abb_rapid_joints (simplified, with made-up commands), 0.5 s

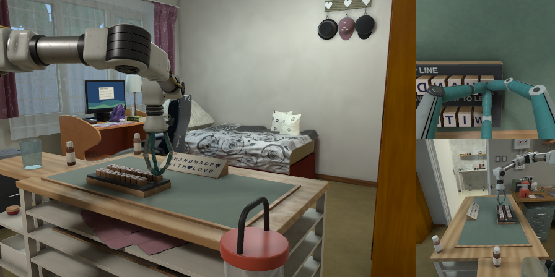R joints 86 114 -103 99 -91 72 -31, 234 -621 73, 1 -1 -100, -96 -29 -1, 2, tips 0 -3 199, 8 6 199, -7 6 199. Torso joints 527. Base. Camera -964 -632 398, 98 -14 -17, -14 -99 0
MoveAbsJ [85.6,113.5,-102.7,99.2,-91.4,72.3,-30.9], v10, fine, tool0;
g_MoveTo 1.5;
Set_thumb [0.0,-2.7,199.2];
Set_index [7.6,5.8,198.9];
Set_middle [-6.7,6.3,198.8];
Set_torso [527.0];
Set_base [0.0,0.0,0.0];

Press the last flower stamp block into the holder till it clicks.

MoveAbsJ [86.8,114.4,-101.4,100.2,-91.7,75.5,-30.8], v20, fine, tool0;
g_MoveTo 0.6;
Set_thumb [0.0,-4.1,200.6];
Set_index [7.4,4.4,199.8];
Set_middle [-5.7,5.5,200.2];
Set_base [-0.1,-0.8,0.0];
